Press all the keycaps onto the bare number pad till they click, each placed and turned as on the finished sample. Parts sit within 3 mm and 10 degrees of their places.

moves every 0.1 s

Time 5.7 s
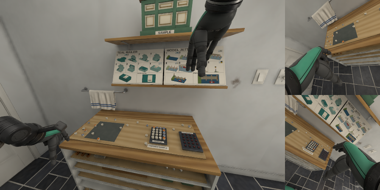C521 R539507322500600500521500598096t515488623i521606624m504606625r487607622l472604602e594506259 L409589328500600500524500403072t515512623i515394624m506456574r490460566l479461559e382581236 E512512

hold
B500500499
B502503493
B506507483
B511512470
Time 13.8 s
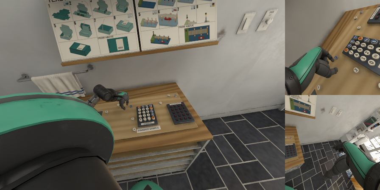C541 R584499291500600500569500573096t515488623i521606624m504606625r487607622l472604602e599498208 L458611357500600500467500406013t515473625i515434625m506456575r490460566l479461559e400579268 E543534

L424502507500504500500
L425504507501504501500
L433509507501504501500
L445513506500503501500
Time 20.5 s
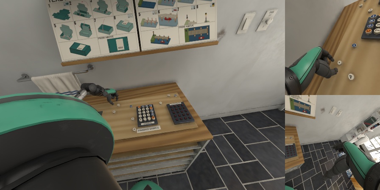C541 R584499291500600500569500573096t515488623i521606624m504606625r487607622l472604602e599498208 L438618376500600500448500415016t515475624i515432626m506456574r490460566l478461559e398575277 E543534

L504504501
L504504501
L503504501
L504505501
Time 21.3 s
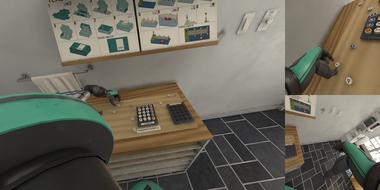C541 R584499291500600500569500573096t515488623i521606624m504606625r487607622l472604602e599498208 L440622377500600500448500415018t515477625i515430626m506456574r490460566l478461559e399576278 E543534

L501506500
L501506500
L500506500
L500506500
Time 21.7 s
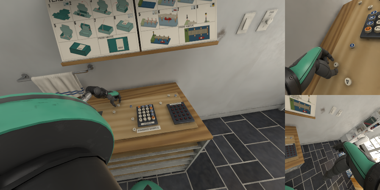C541 R584499291500600500569500573096t515488623i521606624m504606625r487607622l472604602e599498208 L441624377500600500448500415018t515477625i515430626m506456574r490460566l478461559e400576278 E543534

L500506500
L500505500
L500505500
L500505500
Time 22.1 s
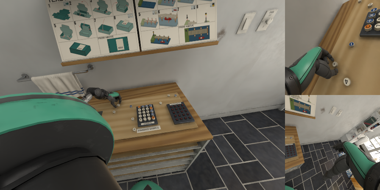C541 R584499291500600500569500573096t515488623i521606624m504606625r487607622l472604602e599498208 L441627377500600500448500415018t515477625i515431626m506456574r490460566l478461559e400577278 E543534

L500505500e499498500
L500500500
hold
hold
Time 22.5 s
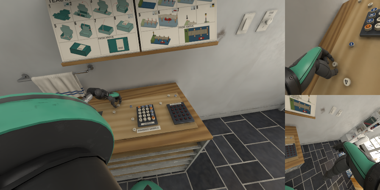C541 R584499291500600500569500573096t515488623i521606624m504606625r487607622l472604602e599498208 L441627377500600500448500415019t515477624i515431626m506456574r490460566l478461559e400576279 E543534

hold
Lt500499500
hold
Lt500495500i499504500
Lt500494500i500506500
L500501500i500506500
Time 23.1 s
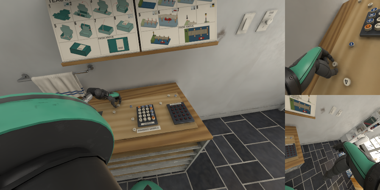C541 R584499291500600500569500573096t515488623i521606624m504606625r487607622l472604602e599498208 L441627377500600500448500415015t515475625i515434626m506456574r490460566l478461559e400576279 E543534

Lt500494500i501506500
L500500500t500494500i500506500
L500501500t500493500i500506500
L500500500t500493499i500506499
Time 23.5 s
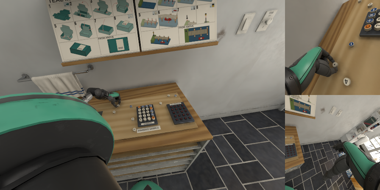C541 R584499291500600500569500573096t515488623i521606624m504606625r487607622l472604602e599498208 L441627377500600500448500415008t515471625i515440626m506456574r490460566l478461559e400576279 E543534

L500495500i501505498m500500499
L501489500t501490497i502509497m500500497r500500498l501500498
L504487500t501487496i502512496r500500497
L511488498501498500500t501491497i501508497m500500497l501499497
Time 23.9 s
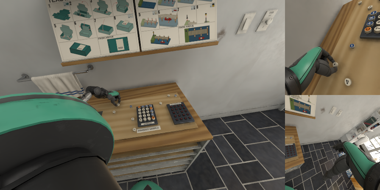C541 R584499291500600500569500573096t515488623i521606624m504606625r487607622l472604602e599498208 L441623377500600500448500415005t515469625i516440626m507456572r490460564l479461558e399576278 E543534

L527486495500495500500t501495498i501506498m500500497r500500497
L545481492500492500500m500500497r500500497l500500498
L562479491500490500500m500500497l500500498
L572483489500487500500t500493498m500500497r500499498
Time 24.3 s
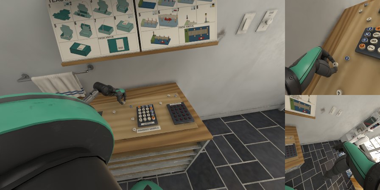C541 R584499291500600500569500573096t515488623i521606624m504606625r487607622l472604602e599498208 L457617374500600500456500410006t515470624i516441626m507456569r490460561l479460555e401577282 E543534

L576489488500486500500t501492498i501507498r500499498l500499498
L577495488500486499500t501491498i501509497m500500497r500499498e530510541
L577499488500486499500t501490498i501510497r500499498l500499498e540514543
L576501489500485499500t501489497i501511496m500499497r500499498l500499498e553519540
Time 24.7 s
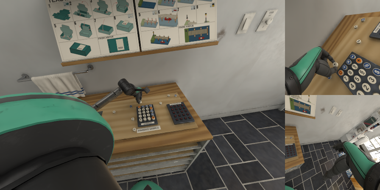C541 R584499291500600500569500573096t515488623i521606624m504606625r487607622l472604602e599498208 L488614370500600500475500403006t515469624i516441625m507456565r490459559l478459553e413580298 E543534

L576501489500485500500t501488497r500499498e565524533
L578501489500485499500r500499498e575526525
L579502488500486499500m500500499l500500499
L576503489500487499500
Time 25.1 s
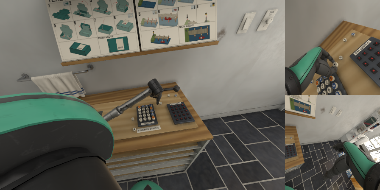C541 R584499291500600500569500573096t515488623i521606624m504606625r487607622l472604602e599498208 L519615365500600500495500400006t515469624i516441625m507455563r490458557l478458551e441590308 E543534

L567503490501489500500
L553504492501491500500
L533503494501494499500
L517501497500497499500
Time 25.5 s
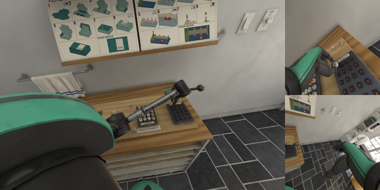C541 R584499291500600500569500573096t515488623i521606624m504606625r487607622l472604602e598498208 L541616361499600501508501400006t515469624i516441625m507455563r490458556l478459551e465591309 E543534

hold
Lt500492498i501508498r500499500
Lt500495499i501505499m500500501r500500501l501500501
Lm500501503r500500502l501501502
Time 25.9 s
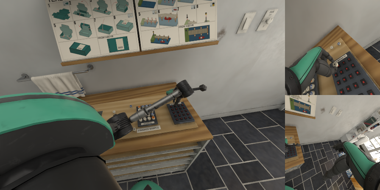C541 R584499291500600500569500573096t515488623i521606624m504606625r487607622l472604602e598498208 L542616361500600500509500400006t515469624i516440626m507455563r490457556l478459551e466591308 E543534

L500500500r500501502
Lm500500503r500501502l501501502
hold
hold
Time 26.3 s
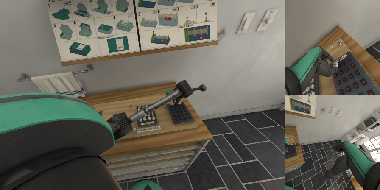C541 R584499291500600500569500573096t515488623i521606624m504606625r487607622l472604602e598498208 L542616361500600500509500400007t515469625i516440626m507456567r490459559l479460554e466591308 E543534

L500503500
L500506500
L500509499
L500510499
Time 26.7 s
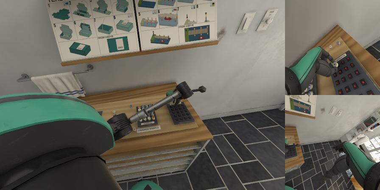C541 R584499291500600500569500573096t515488623i521606624m504606625r487607622l472604602e598498208 L542619361500600500509500400007t515469625i516440626m507456567r490459559l479460554e466592308 E543534

L500510500
L500508500
hold
Lt502493498i501506498
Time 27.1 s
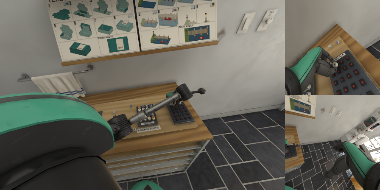C541 R584499291500600500569500573096t515488623i521606624m504606625r487607622l472604602e599498208 L543621361500600501509501400006t514469625i516441626m507456567r490459559l479460554e466592307 E543534

Lt502492498i501508498m500500499
Lt502491498i501509497m500500498r499499499l500499499
Lt501490498m500500497r499499498
Lt502489497i502510496l500499498
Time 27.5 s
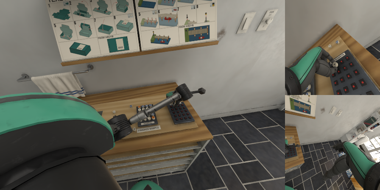C541 R584499291500600500569500573096t515488623i521606624m504606625r487607622l472604602e599498208 L543621361500600501509501400006t515469625i516441625m507455565r490458558l478459553e466592307 E543534

Lt502488497i502511497r500499498
Lm500500499r500499498
hold
L500502500500506500500
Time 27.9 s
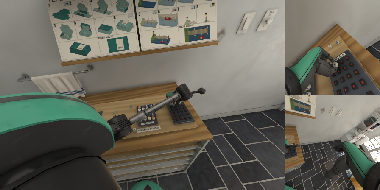C541 R584499291500600500569500573096t515488623i521606624m504606625r487607622l472604602e599498208 L543621361500600501509501400006t515469624i516441626m507455563r490457556l478459551e466592307 E543534

L500503500500517500500
L500503499500529501500e471495507
L500503499499536501500
L500502499499540501500
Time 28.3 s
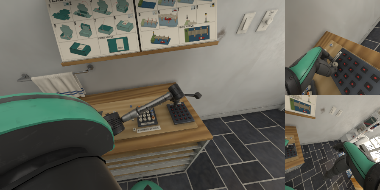C541 R584499291500600500569500573096t515488623i521606624m504606625r487607622l472604602e599498208 L543621361499600501470500405005t516468625i516441626m507455563r490457556l478459551e457591310 E543534

L500502499499541500500
L499502499499541500500
L500500500500500500500t500491497l500499499
hold
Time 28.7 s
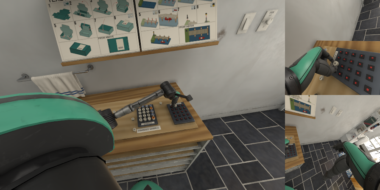C541 R584499291500600500569500573096t515488623i521606624m504606625r487607622l472604602e599498208 L543621361499600501448500415004t516467624i516441626m507455563r490457556l478458551e449587313 E543534

hold
hold
hold
Li502511496
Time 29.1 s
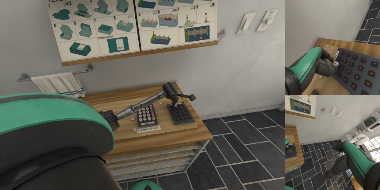C541 R584499291500600500569500573096t515488623i521606624m504606625r487607622l472604602e599498208 L543621361499600501450500413004t515467624i516441626m507456563r490457556l478458551e451589312 E543534

Lt500496499i500505498
L501499499499500499500t499500500i500499500
Lt500501500
L500497500t500502500i500498500
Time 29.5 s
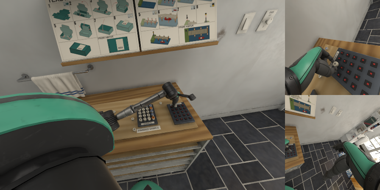C541 R584499291500600500569500573096t515488623i521606624m504606625r487607622l472604602e599498208 L543621361500600500450500413007t515469624i516440626m507455563r490457556l478458551e451589312 E543534

L500494500t501502500i500498500
L499490500t501503500i500497500
L498489497497500502500t500504500i499494500m500501504r500500503l500501501
L496490494494500503500t499502500r500502506l501503503
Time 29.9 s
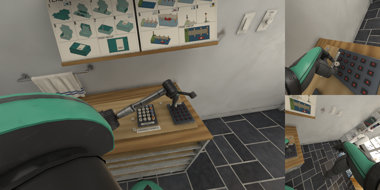C541 R584499291500600500569500573096t515488623i521606624m504606625r487607622l472604602e599498208 L543618360499600497450497413012t515473624i515435626m507456565r490457557l478458551e451588312 E543534

L496494491493500504500i499497499m500502505r500501504l501502506
L496498491495500503500m499500506r500502506l501501504
L498504494497500502500l500500502
L499510498r500502503l500500502
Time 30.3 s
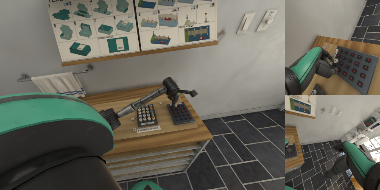C541 R584499291500600500569500573096t515488623i521606624m504606625r487607622l472604602e599498208 L541618357495600491450490414013t515473624i515433625m506457571r490460564l478460556e452588313 E543534

L500514500m500500502r500500502
L499517499i500500501m500500502
L499518498m500500502l500500502
hold
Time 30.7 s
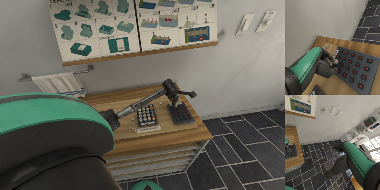C541 R584499291500600500569500573096t515488623i521606624m504606625r487607622l472604602e599498209 L542619359497600494451493413011t515473624i515436624m506457573r490459566l478460558e453588313 E543534

hold
Li500496502
Ll501501501
Li499495502
L498518496i499494503
L498519496i499494503
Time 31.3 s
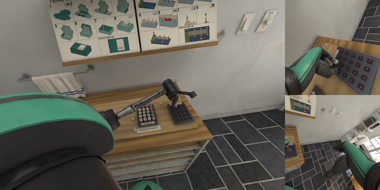C541 R584499291500600500569500573096t515488623i521606624m504606625r487607622l472604602e599498209 L542619359498600494451494413011t515473624i515437625m506457574r490459566l479461560e452588313 E543534

L498521496i499493502
Li499492502
Li499491502
Li499490502
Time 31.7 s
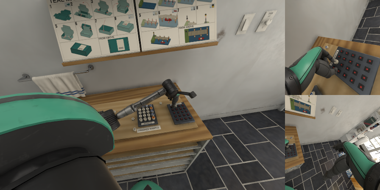C541 R584499291500600500569500573096t515488623i521606624m504606625r487607622l472604602e599498209 L542619359498600495451494413011t515473624i515437625m506457574r490459566l479461560e452589313 E543534

hold
Li499489502
Li499489502
L499523496i499488502
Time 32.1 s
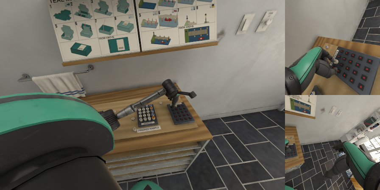C541 R584499291500600500569500573096t515488623i521606624m504606625r487607622l472604602e599498209 L542619359498600495451494413011t515473624i515436625m506457574r490459566l479461560e452589313 E543534

hold
L498524496i499487503
L498525496
Li499486503
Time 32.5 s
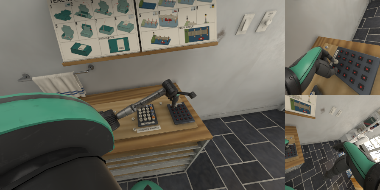C540 R584499291500600500569500573096t515488623i521606624m504606625r487607622l472604602e599498209 L542619360499600495451495413011t515473624i515437625m506457574r490459566l479461560e452589313 E543534

hold
Li499485503
Li499484503
hold
L499521496i499483502
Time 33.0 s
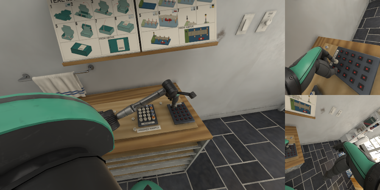C540 R584499291500600500569500573096t515488623i521606624m504606625r487607622l472604602e599498209 L542619360499600495451495413011t515473624i515436625m506457574r490459566l479461560e452589313 E543534

L499513497i500483502
L499504497i500483502
L499496499
L499490501499500501500
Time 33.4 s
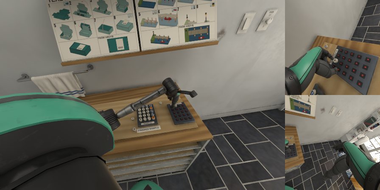C541 R584499291500600500569500573096t515488623i521606624m504606625r487607622l472604602e598498208 L541617357496600492451491414019t515473624i515421627m506457574r490459566l479461560e452588312 E543534

L496488505502500499500i499502500
L493488506505500497500i500512499
L491491507506500497500i500513498
L493493505505500497500i500509498
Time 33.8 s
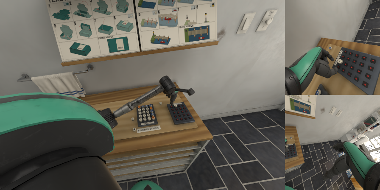C541 R584499291500600500569500573096t515488623i521606624m504606625r487607622l472604602e599498208 L538613360499600499451498413014t515473624i515431626m506457574r490459566l479461560e449587313 E543534

L496497503i500504499
hold
hold
hold
hold
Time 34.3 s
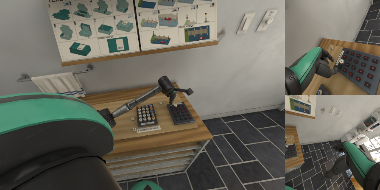C541 R584499291500600500569500573096t515488623i521606624m504606625r487607622l472604602e599498208 L538612361500600500450500413013t515473624i515433625m506457574r490459566l479461560e447587313 E543534

L503503496
L506506493
L508508490
L508508491500500501500
